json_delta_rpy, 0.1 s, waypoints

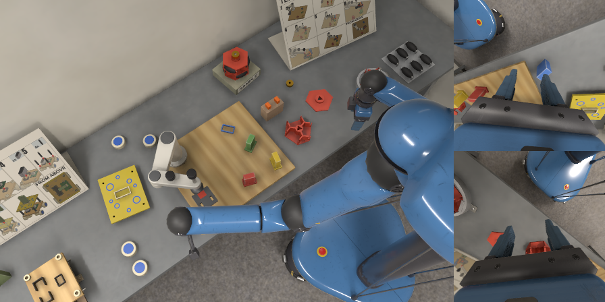R 341 -89 134, 0 0 -100, -75 66 0, 64. L 347 580 118, 8 -14 -99, 54 84 -7, 50. Base. Camera 4 615 1400, 36 -19 -91, -57 -82 -5

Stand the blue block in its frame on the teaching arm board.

{"right": {"position": {"x": 0.0, "y": -0.2, "z": 0.1}, "rotation": {"roll": -0.3, "pitch": 0.0, "yaw": 0.4}}, "left": {"position": {"x": 28.6, "y": 16.0, "z": -12.3}, "rotation": {"roll": 0.9, "pitch": -3.1, "yaw": -17.3}}, "base": {"forward": 0.0, "left": -0.2, "turn_left": 0.0}}
